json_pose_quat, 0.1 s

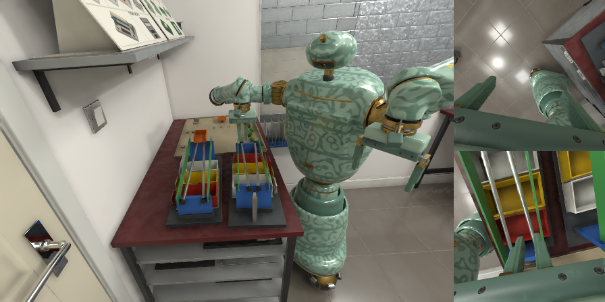R 402 -175 176, 4 6 -100, 78 -62 0, 17. L 384 331 249, 1 0 -100, 0 -100 0, 110. Base. Camera 936 457 592, -50 -71 -50, -80 60 -6
{"right": {"position": [0.402, -0.175, 0.176], "rotation": [0.017, -0.899, -0.436, -0.032], "gripper": 0.017}, "left": {"position": [0.384, 0.331, 0.249], "rotation": [0.002, 1.000, 0.000, 0.004], "gripper": 0.110}, "base": [0.000, 0.000, 0.000]}

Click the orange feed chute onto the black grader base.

{"right": {"position": [0.395, -0.239, 0.170], "rotation": [0.013, -0.898, -0.440, -0.030], "gripper": 0.057}, "left": {"position": [0.384, 0.331, 0.250], "rotation": [0.001, 1.000, 0.000, 0.004]}}
